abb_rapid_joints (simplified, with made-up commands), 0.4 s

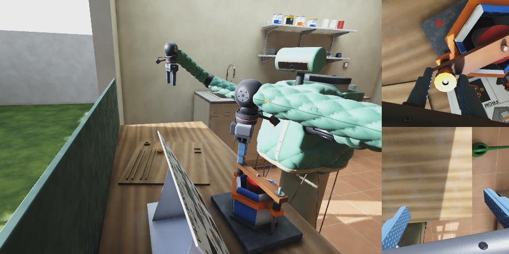R joints 132 80 -101 110 -72 116 -147, 568 -558 1175, 0 0 -100, 0 -100 0, 110. L joints 113 63 -96 126 107 -95 -161, 588 280 1034, 0 0 -100, 69 72 0, 37. Torso joints 531. Camera 991 786 1344, -37 -87 -32, -92 38 3
T_ROB_R: MoveAbsJ [131.7,80.4,-100.7,110.1,-72.2,115.7,-146.9], v10, fine, tool0;
T_ROB_R: g_MoveTo 110.0;
T_ROB_L: MoveAbsJ [113.5,63.2,-96.3,126.3,106.9,-95.4,-160.7], v10, fine, tool0;
T_ROB_L: g_MoveTo 36.9;
Set_torso [530.5];

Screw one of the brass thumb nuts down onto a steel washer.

T_ROB_L: MoveAbsJ [116.4,63.0,-99.6,126.3,107.6,-94.2,-116.6], v40, fine, tool0;
